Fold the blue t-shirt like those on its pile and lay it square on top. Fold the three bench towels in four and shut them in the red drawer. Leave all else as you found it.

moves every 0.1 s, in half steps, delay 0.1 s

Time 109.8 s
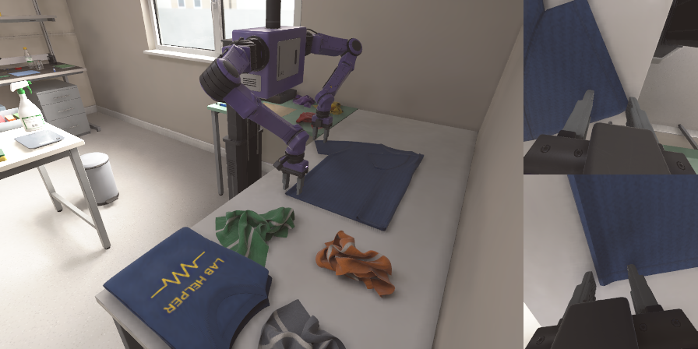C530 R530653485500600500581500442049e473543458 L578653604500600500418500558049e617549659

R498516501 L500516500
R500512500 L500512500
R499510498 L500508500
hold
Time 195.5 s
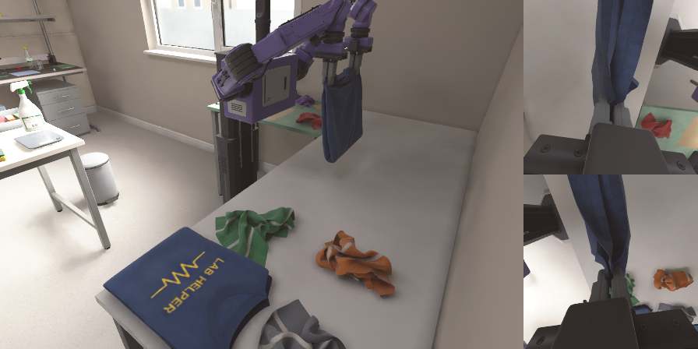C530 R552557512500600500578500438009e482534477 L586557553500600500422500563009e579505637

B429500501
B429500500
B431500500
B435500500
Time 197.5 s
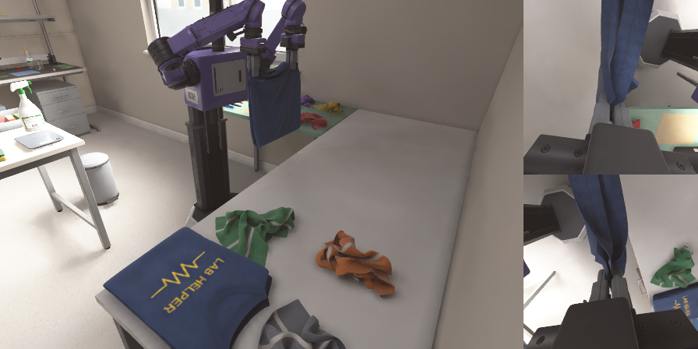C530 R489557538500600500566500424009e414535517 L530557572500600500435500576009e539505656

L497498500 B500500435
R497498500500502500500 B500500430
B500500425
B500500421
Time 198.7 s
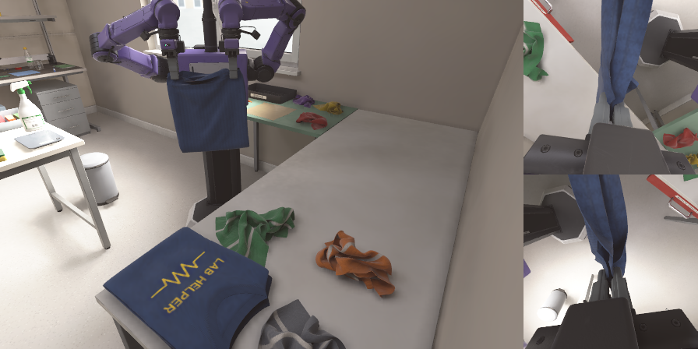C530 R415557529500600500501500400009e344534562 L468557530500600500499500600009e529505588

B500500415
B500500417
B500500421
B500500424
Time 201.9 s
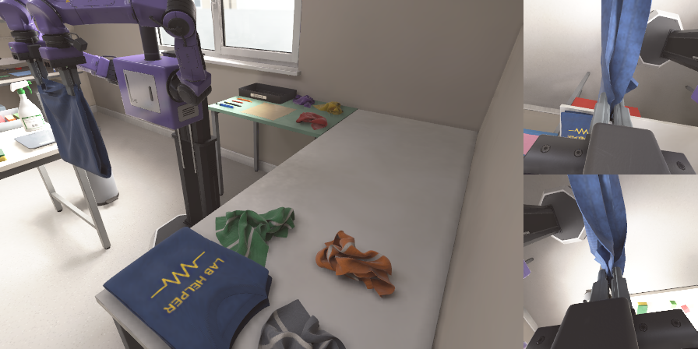C530 R312557497500600500443500418009e273534564 L355557466500600500557500582009e438505478

B573500500
B570500501
B566500501
B562500500
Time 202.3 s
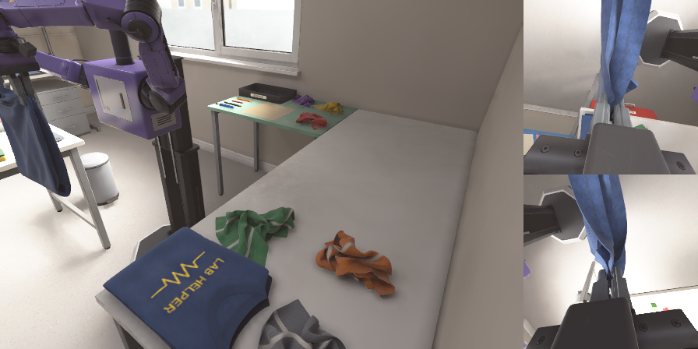C530 R295557472501600500443500418009e256534540 L339557442500600500557500582009e422505454

B558500500
B552500500
B546500500
B539500500
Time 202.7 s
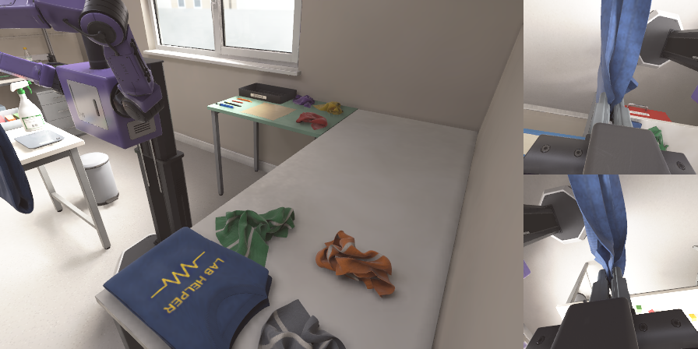C530 R282558454501600500443500418009e243534522 L326557423500600500557500582009e409505436

B532500500
B524500500
B517500500
B509500500
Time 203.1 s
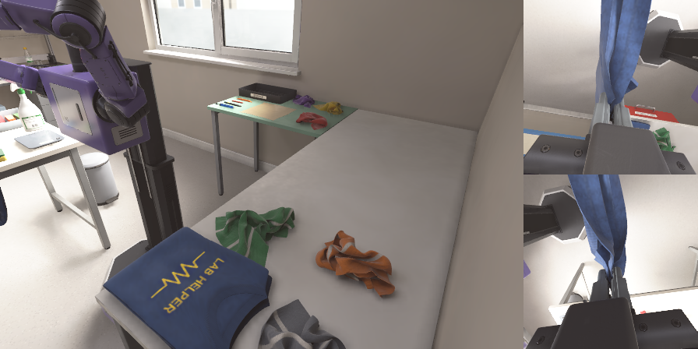C530 R276557445501600500443500418009e237534513 L320557414500600500557500582009e403505427

B503500502
B502500507
B504500514
B506500522
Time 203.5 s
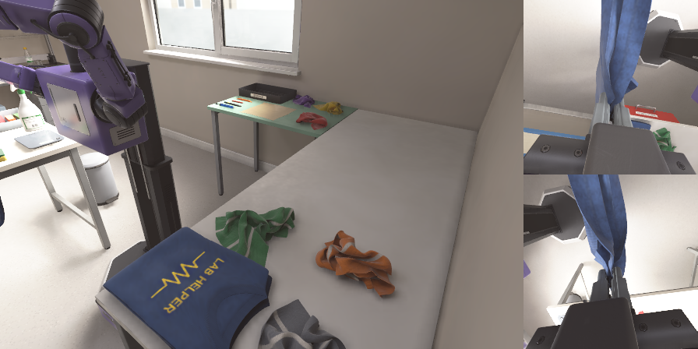C530 R277557443500600500445500417009e236534509 L321557414500600500556500583009e404505426

B508500529
L502500496 B511500536
R503498498 B513501542
L503498501500500500500 B515501548
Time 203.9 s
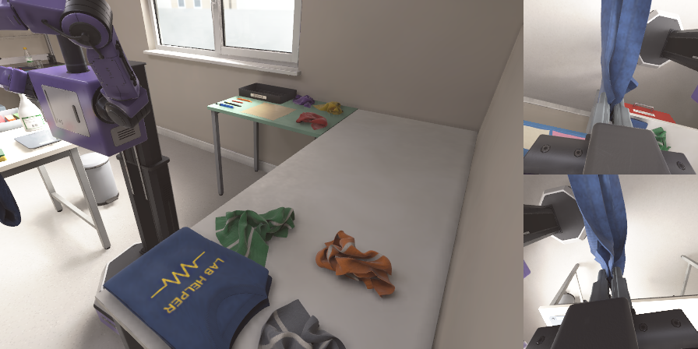C530 R282557432501600500453500412009e235534494 L329557406500600500547500588009e410505428

L502500499 B516501554
B518501559
R500500500500498500500 B520501565
R502500499 B521501569
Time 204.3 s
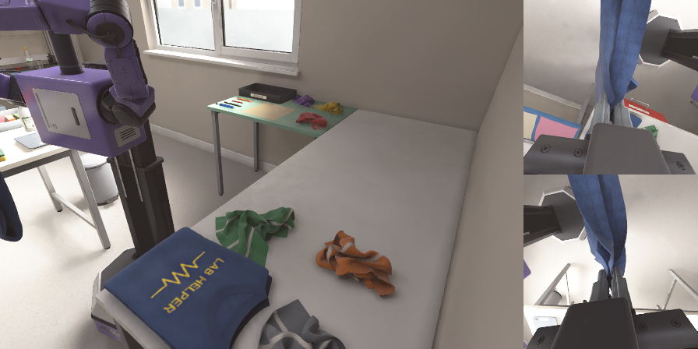C530 R296557411501600500471500404009e237534467 L347557395500600500529500596009e421505431

B522502574
L504498501500498500500 B523502578
L504498501 B525502581
B526502582
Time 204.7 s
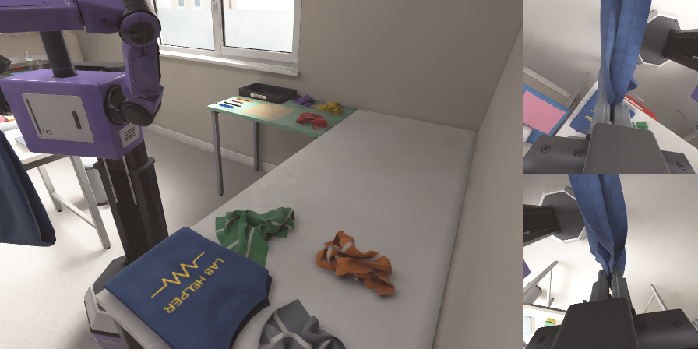C530 R314557393501600500491500400009e247534433 L367557388500600500509500600009e433505439

B526502585
B526502587
B526502588
B527503588
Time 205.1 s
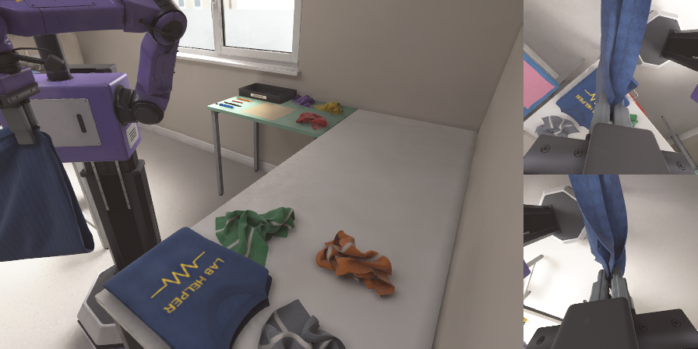C530 R340557376501600500516500401009e266534398 L393557385500600500484500599009e445505451

B527503588
B527503586
B526502583
B525502582
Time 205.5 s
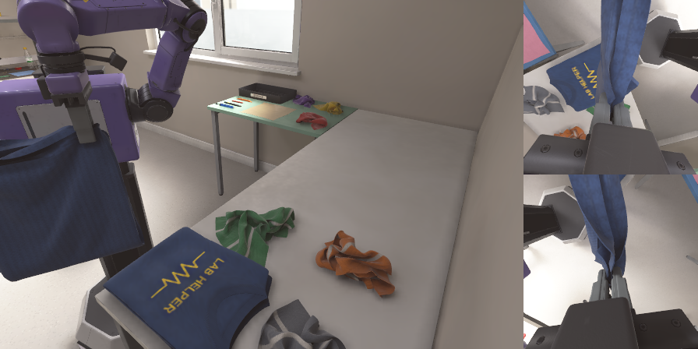C530 R375557366500600500543500410009e293534369 L423557389500600500457500590009e454505465

B524502581
B523502579
B523502574
B521502570
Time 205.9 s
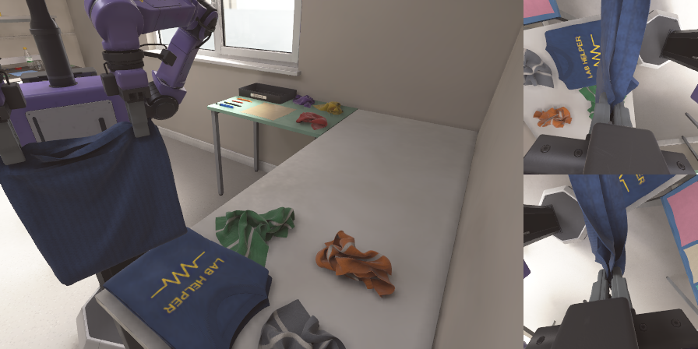C530 R400557365500600500560500420009e324534349 L443557397500600500440500580009e458505479

B520502565
B518502559
B516502554
B514502548
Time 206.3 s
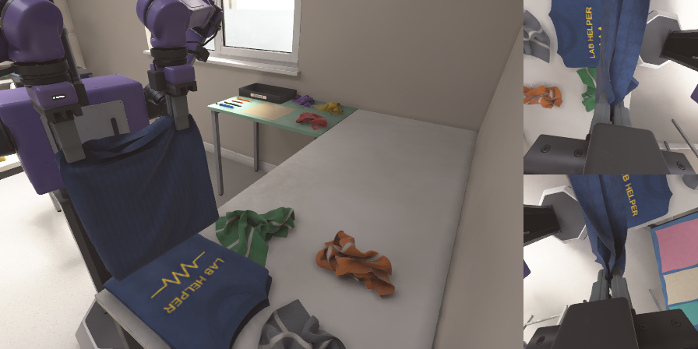C530 R422557368500600500573500432009e350534339 L459557407500600500427500568009e459505491

R497500500 B513501542
B511501535
L499500498 B509501529
B506501523
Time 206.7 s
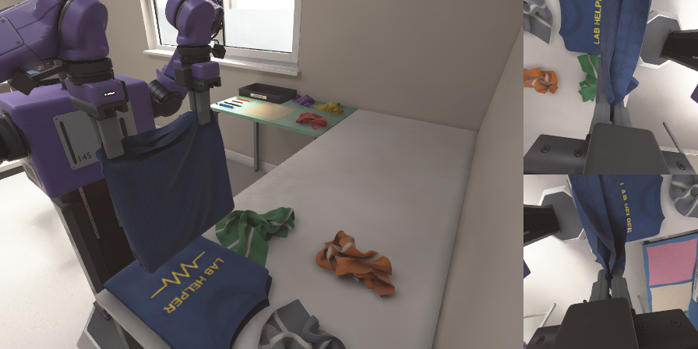C530 R436557372500600500580500440009e366534335 L468557414500600500420500560009e459505498

R497498500 L497498500 B504501516
L497498500 B502501509
R494498499
hold
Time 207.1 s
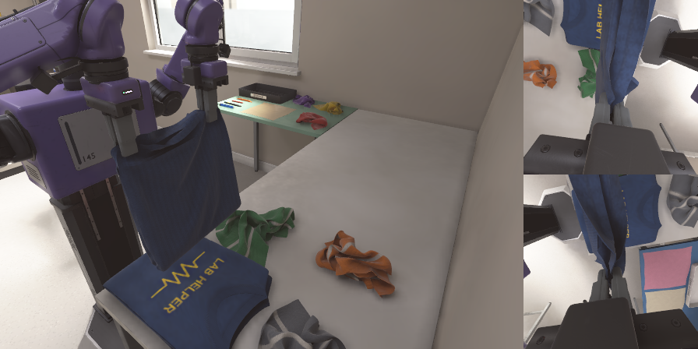C530 R439557373500600500582500442009e371534334 L470557416500600500418500558009e459505499

hold
hold
hold
B500500500
